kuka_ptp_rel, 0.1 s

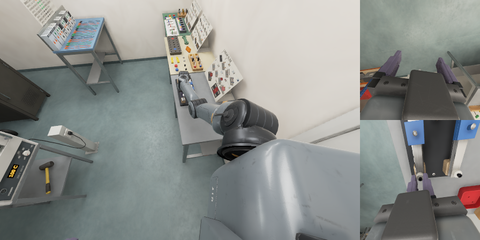R joints 22 32 56 44 19 -82 -17, 302 -768 946, -1 -1 -100, -90 -44 1, 18. L joints 29 -2 14 76 -32 -106 20, 579 275 1051, 0 0 -100, 0 -100 0, 94. Torso joints 638. Base. Head -77 60. Camera 175 -65 1755, 11 -49 -87, -98 -22 0

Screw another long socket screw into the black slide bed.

R: PTP_REL {A1 -1.17, A2 0.05, A3 0.60, A4 0.76, A5 -6.44, A6 -0.25, A7 -7.06}
